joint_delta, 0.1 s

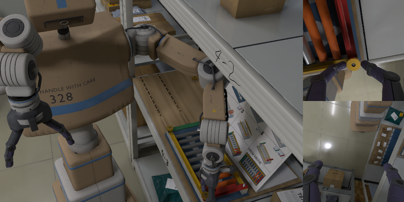R joints 150 9 -121 84 -84 59 60, 368 -180 453, 0 0 -100, 0 100 0, 126, tips 0 -74 146, 0 74 147. L joints 89 26 -114 69 -66 7 -65, 463 291 68, 0 0 -100, 94 -33 0, 30, tips 0 24 146, 0 -23 147. Torso joints 550. Base. Camera 958 -198 1046, -68 37 -64, 48 88 0

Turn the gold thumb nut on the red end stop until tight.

L467506572477454461776501t500500500i500500500 B500500500
